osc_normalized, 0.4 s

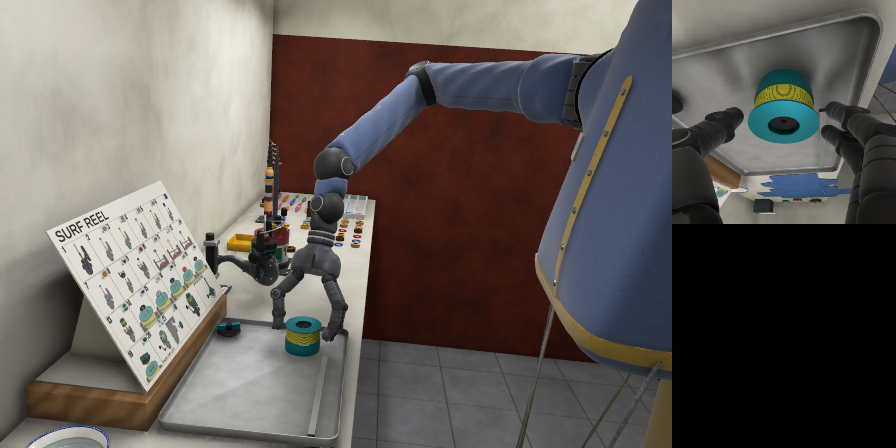R 599 -201 56, 5 43 -90, -99 14 2, 94, tips 0 -59 176, 15 58 178, -15 58 178. Base. Camera 377 807 578, 16 -95 -27, -98 -18 7

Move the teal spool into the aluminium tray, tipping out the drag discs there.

[0.002, -0.015, -0.066, 0.606, -0.099, -0.009, -0.26, 0.000, 0.000, 0.000, 0.000, 0.000, 0.000, 0.000, 0.000, 0.000, 0.000, 0.000, 0.000]
